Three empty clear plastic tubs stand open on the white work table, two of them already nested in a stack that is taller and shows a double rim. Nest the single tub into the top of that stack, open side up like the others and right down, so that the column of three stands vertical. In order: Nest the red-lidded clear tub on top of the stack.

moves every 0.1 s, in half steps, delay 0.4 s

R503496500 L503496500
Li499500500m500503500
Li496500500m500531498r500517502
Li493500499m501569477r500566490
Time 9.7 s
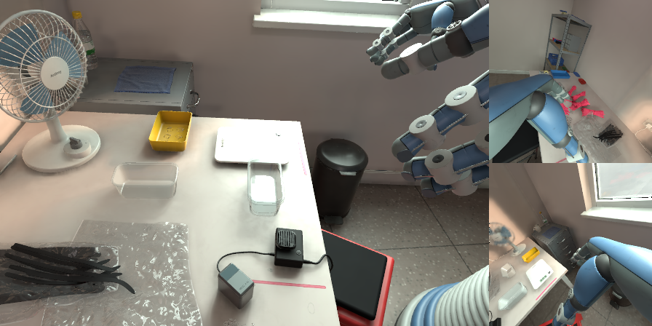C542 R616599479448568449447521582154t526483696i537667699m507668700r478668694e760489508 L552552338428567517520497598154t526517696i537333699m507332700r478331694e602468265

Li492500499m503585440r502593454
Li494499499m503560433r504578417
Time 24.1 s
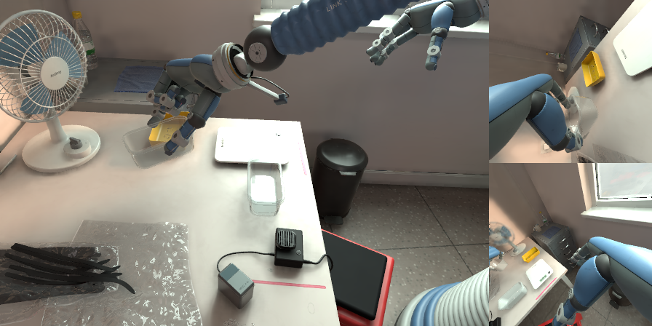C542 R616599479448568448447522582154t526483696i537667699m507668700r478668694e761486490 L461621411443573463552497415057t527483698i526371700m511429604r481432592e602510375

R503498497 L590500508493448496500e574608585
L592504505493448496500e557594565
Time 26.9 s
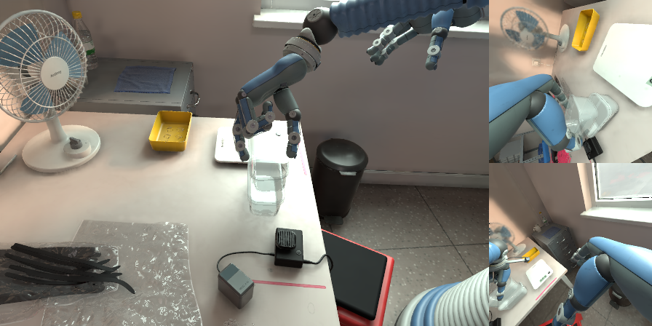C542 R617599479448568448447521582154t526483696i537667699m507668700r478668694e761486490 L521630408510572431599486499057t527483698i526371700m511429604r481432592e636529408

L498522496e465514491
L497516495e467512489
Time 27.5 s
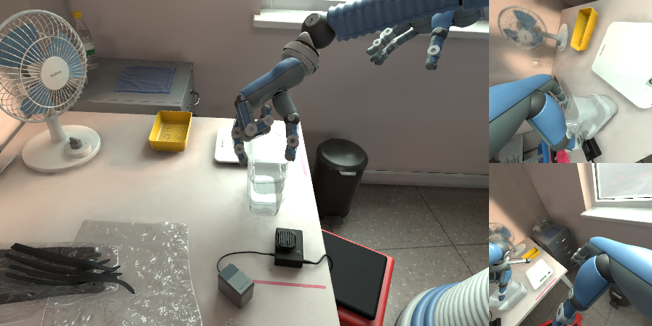C542 R616599479448568449447521582154t526483696i537667699m507668700r478668694e761486491 L520633408510571431599486499057t527483698i526371700m511429604r481432592e634529407

L510508501495500514500e503522508
L517514505491500522500e518534519
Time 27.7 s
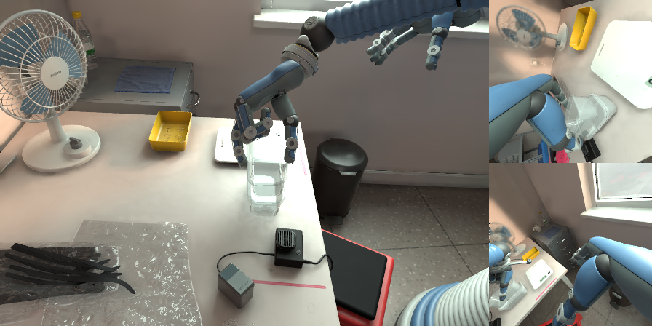C542 R616599479448568448447521582154t526483696i537667699m507668700r478668694e761487491 L520634408509571431599486499057t527483698i526371700m511429604r481432592e633529407

L520520507490502523500e518540522
L516524506491502519500e505540515
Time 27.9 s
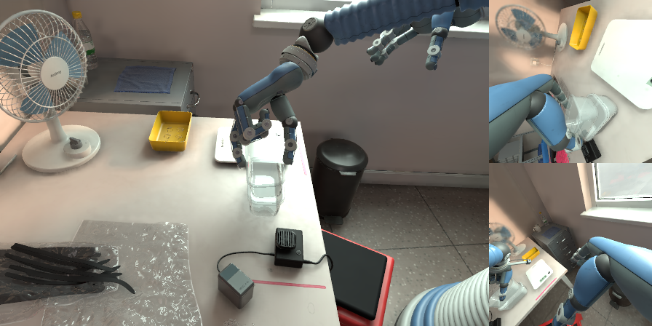C542 R617599479448568448447521582154t526483696i537667699m507668700r478668694e761486491 L519635407509571431599486499057t527483698i526371700m511429604r481432592e631528406

L511526502e486534506
L506524500e474528499
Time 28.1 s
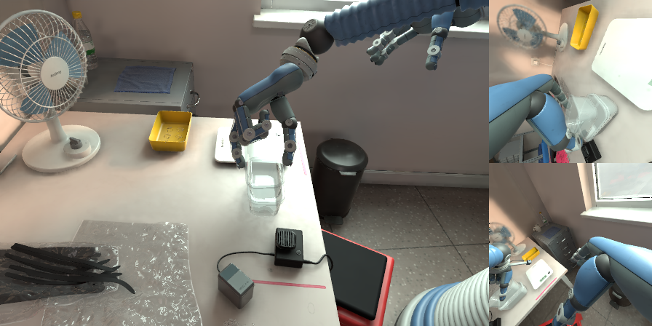C542 R616599479448568448447521582154t526483696i537667699m507668700r478668694e761486491 L519635407508571430599489500057t527483698i526371700m511429604r481432592e632528406

L503520497500500500500e467522495
L501514499e470516492
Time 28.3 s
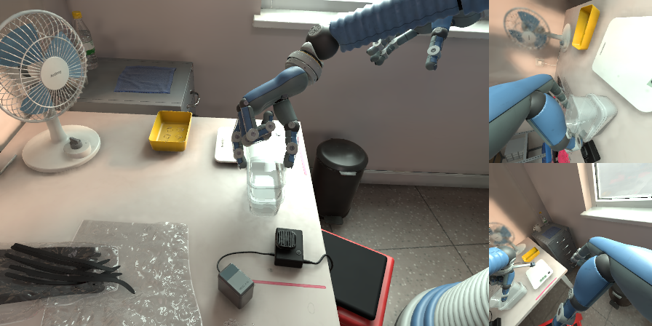C542 R617599479448568448447521582154t526483696i537667699m507668700r478668694e761486491 L520637408503570429600495500057t527483698i526371700m511429604r481432592e635530408

L503508497e468512490
L503506497
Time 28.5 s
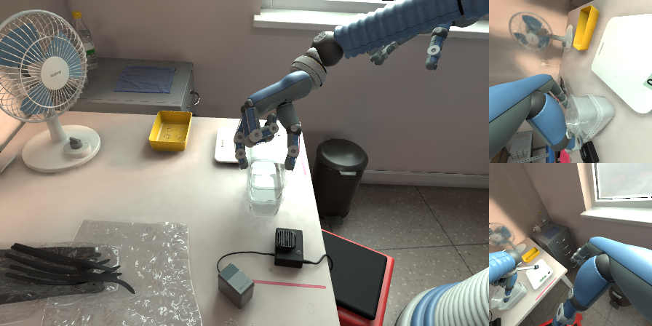C542 R617599479448568448447521582154t526483696i537667699m507668700r478668694e761486490 L521639408500568427600500499057t527483698i526371700m511429604r481432592e636531409

hold
hold
